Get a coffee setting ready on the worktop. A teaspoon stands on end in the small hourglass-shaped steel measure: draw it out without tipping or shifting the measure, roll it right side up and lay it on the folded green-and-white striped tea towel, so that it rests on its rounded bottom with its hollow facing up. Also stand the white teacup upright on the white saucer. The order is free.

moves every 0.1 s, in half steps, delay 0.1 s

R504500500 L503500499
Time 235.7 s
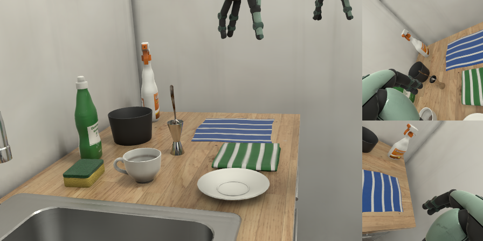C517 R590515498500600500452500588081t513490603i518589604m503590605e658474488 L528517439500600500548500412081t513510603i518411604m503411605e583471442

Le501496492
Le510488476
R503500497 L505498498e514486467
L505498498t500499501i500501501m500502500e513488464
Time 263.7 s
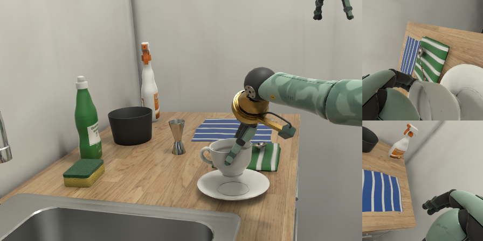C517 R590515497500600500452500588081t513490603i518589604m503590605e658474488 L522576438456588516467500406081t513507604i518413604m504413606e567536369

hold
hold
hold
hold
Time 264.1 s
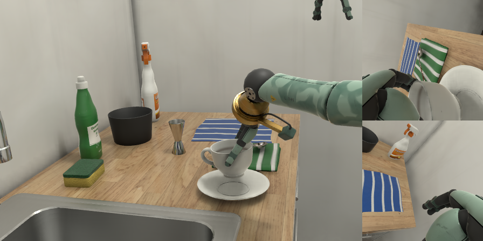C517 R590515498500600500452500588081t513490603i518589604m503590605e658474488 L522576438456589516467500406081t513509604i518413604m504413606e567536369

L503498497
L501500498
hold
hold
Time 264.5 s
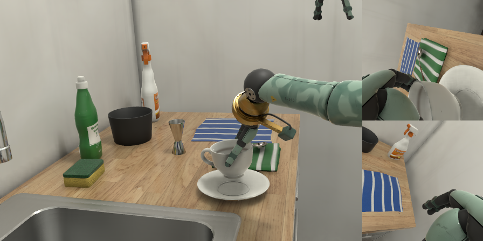C517 R590515497500600500452500588081t513490603i518589604m503590605e658474488 L522576437456589516467500406081t513509604i518413604m504413606e567536369

hold
L505500498499500502500
L506512496502500505500
L505526493503500508500
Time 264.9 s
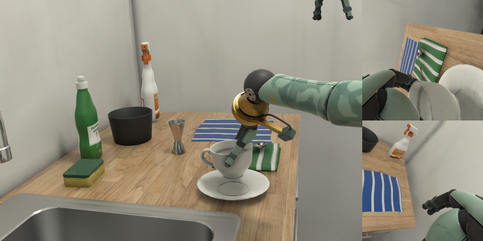C517 R590515497500600500452500588081t513490603i518589604m503590605e658474488 L522578437455588516467500406081t513509604i518413604m504413606e568537369

L505526493503500508500
L504522495504500506500e510518502
L503516499
L504512500
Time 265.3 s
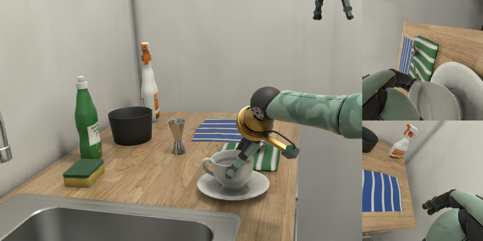C517 R590515497500600500452500588081t513490603i518589604m503590605e658474488 L522583436451585518467501406081t513509604i518413604m504413606e571540369

L504506500t501483503i498509502m499509500
hold
hold
Lt500489502i500507502m500507500
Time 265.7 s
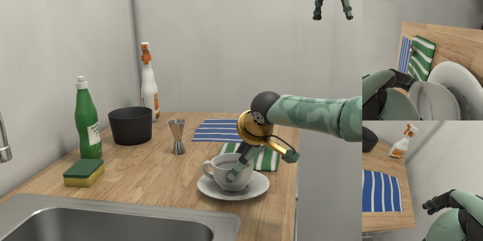C517 R590515497500600500452500588081t513490603i518589604m503590605e658474488 L522584436451585518467501406081t514507604i517413604m503414606e571540369

Lt499497501i500502501m501502500
Lt499502499i500499500m501499500
Lt499502499i500498500m500497500
Lt500503498i500498499m500496499
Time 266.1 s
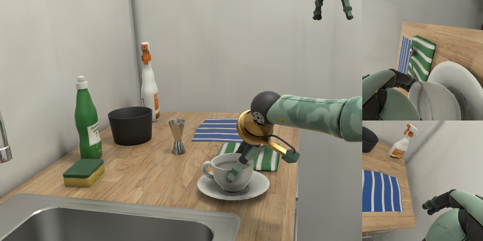C517 R590515497500600500452500588081t513490603i518589604m503590605e658474488 L522584436451585518467501406081t514510603i518411604m504412606e571540369

L503500499t500505497i500497499m500495498
Lt500510494i500489493m500491495
Lt499507496i500490494
Lt499504498i500494496m500494497
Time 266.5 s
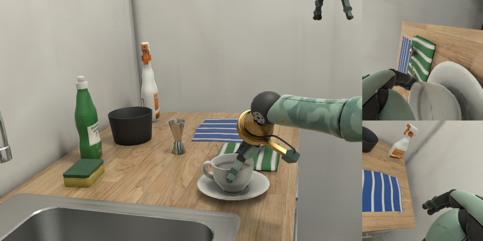C517 R590515497500600500452500588081t513490603i518589604m503590605e658474488 L522584436451585518467501406081t514518599i518403599m503404602e571540369

Lt501501500
L504496500t501501500i500501501
L507476499
L510456497t499501500
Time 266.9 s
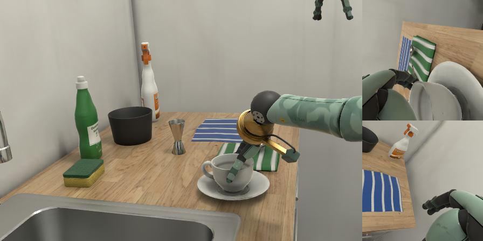C517 R590515497500600500452500588081t513490603i518589604m503590605e658474488 L522583436451585518467501406081t514519599i518401598m503402601e571540369

L512448496
L515442495t499500500
L520432493
L525424493e509492495
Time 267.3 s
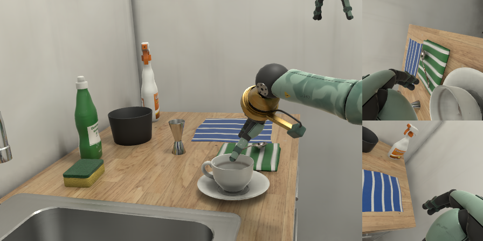C517 R590515497500600500452500588081t513490603i518589604m503590605e658474488 L525569435451585518467501406081t513519599i518402599m503402601e573535367

L525426491
L523434490
L520448493
L515460495
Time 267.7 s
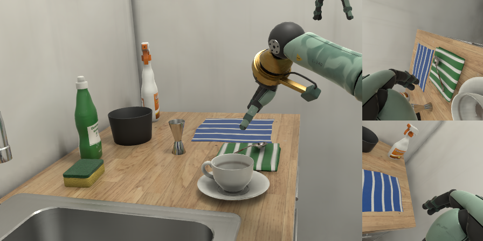C517 R590515497500600500452500588081t513490603i518589604m503590605e658473488 L529555434451585518467501406081t513519599i518402599m503402601e574534366

L510478497
hold
hold
hold
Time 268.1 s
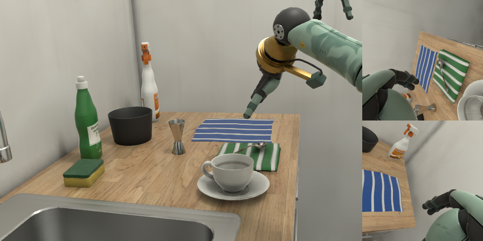C517 R590515497500600500452500588081t513490603i518589604m503590605e657473488 L531552433451585518467501406081t513519599i518402599m503402601e574533366

hold
L502498501
hold
hold
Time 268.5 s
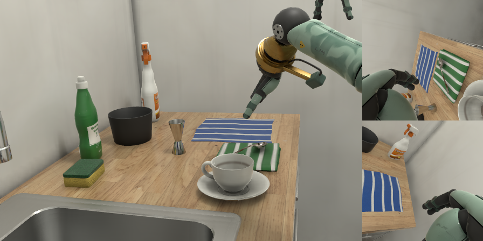C517 R590515497500600500452500588081t513490603i518589604m503590605e658473488 L530551433451585518467501406081t513519599i518402599m503402601e574533366

L503500499
hold
hold
hold
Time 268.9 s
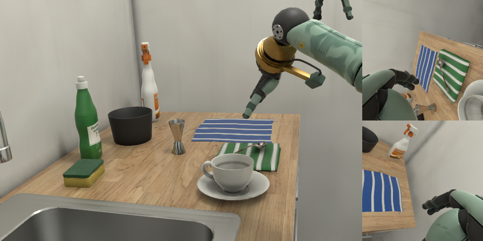C517 R590515497500600500452500588081t513490603i518589604m503590605e658473488 L530551433451585518467501406081t513519599i518402599m503402601e574533366

hold
hold
hold
hold
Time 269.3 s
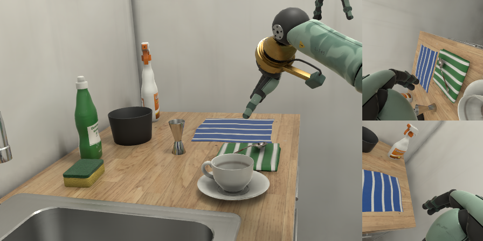C517 R590515497500600500452500588081t513490603i518589604m503590605e658473488 L530551433451585518467501406081t513519599i518402599m503402601e574533366

hold
hold
hold
hold
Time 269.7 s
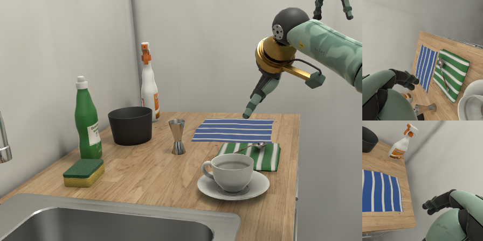C517 R590515497500600500452500588081t513490603i518589604m503590605e658473488 L530551433451585518467501406081t513519599i518402599m503402601e574533366

hold
hold
hold
hold
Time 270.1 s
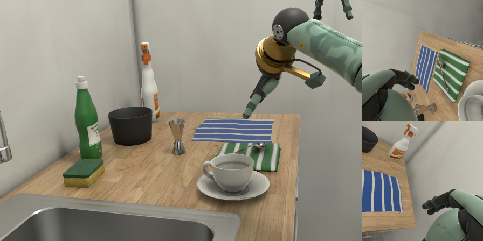C517 R590515497500600500452500588081t513490603i518589604m503590605e658473488 L530551433451585518467501406081t513519599i518402599m503402601e574533366

done
